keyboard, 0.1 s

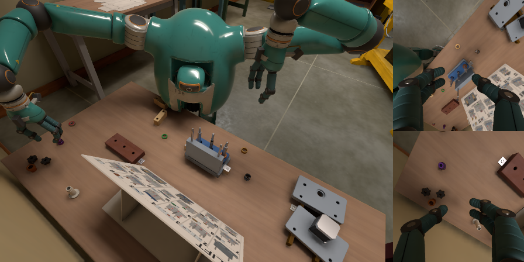R -481 536 412, 1 100 0, 99 -1 10, 40, tips 0 -29 146, 12 28 146, -12 28 147. L 207 349 471, 0 100 1, 11 1 -99, 50, tips 0 34 146, 12 -33 147, -12 -33 146. Base. Camera 682, 4 75 66, 100 -6 0

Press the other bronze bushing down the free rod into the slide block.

R> a16 f13 s7 e5 x1 L> x1
